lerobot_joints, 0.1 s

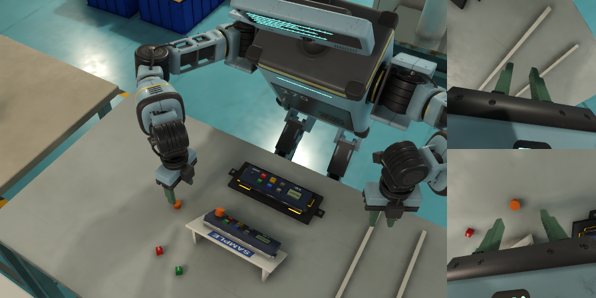R joints 133 26 -92 79 99 -94 -37, 594 -145 70, -1 0 -100, -100 1 1, 66. L joints 148 65 -96 112 -74 102 -103, 453 339 128, -1 0 -100, -49 87 1, 30. Torso joints 317. Base. Camera 1125 365 1042, -55 -38 -75, -54 84 -3
{"right_j1.pos": 132.8, "right_j2.pos": 26.0, "right_j3.pos": -91.9, "right_j4.pos": 78.7, "right_j5.pos": 98.6, "right_j6.pos": -94.4, "right_j7.pos": -36.7, "right_grip.pos": 60, "left_j1.pos": 147.9, "left_j2.pos": 65.1, "left_j3.pos": -96.1, "left_j4.pos": 111.9, "left_j5.pos": -73.7, "left_j6.pos": 101.8, "left_j7.pos": -102.7, "left_grip.pos": 27, "t1.pos": 316.9, "forward.pos": 0.0, "left.pos": 0.0, "turn_left.pos": 0.0}

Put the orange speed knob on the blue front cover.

{"right_j1.pos": 132.6, "right_j2.pos": 26.4, "right_j3.pos": -91.9, "right_j4.pos": 76.4, "right_j5.pos": 97.7, "right_j6.pos": -94.6, "right_j7.pos": -39.1, "right_grip.pos": 60, "left_j1.pos": 147.9, "left_j2.pos": 65.1, "left_j3.pos": -96.0, "left_j4.pos": 111.9, "left_j5.pos": -73.7, "left_j6.pos": 101.8, "left_j7.pos": -102.7, "left_grip.pos": 27, "t1.pos": 316.9, "forward.pos": 0.0, "left.pos": 0.0, "turn_left.pos": 0.0}
